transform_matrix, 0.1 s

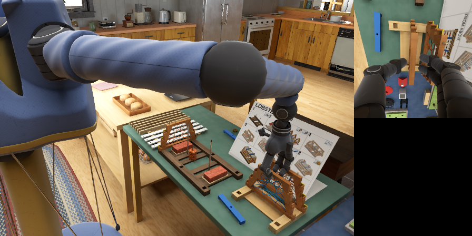R 751 -525 944, 7 1 -100, 98 19 7, 30, tips 0 -27 176, 15 25 178, -15 25 178. Camera 96 -1127 1575, 35 82 -45, 92 -39 1
matrix: -0.187 0.980 0.070 0.751 0.982 0.186 0.011 -0.525 -0.002 0.071 -0.997 0.944; gripper: 0.030; thumb: 0.000 -0.027 0.176; index: 0.015 0.025 0.178; middle: -0.015 0.025 0.178

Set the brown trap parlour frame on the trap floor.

matrix: -0.187 0.980 0.072 0.751 0.982 0.187 0.011 -0.524 -0.002 0.073 -0.997 0.944; gripper: 0.028; thumb: 0.000 -0.025 0.176; index: 0.015 0.023 0.178; middle: -0.015 0.023 0.178
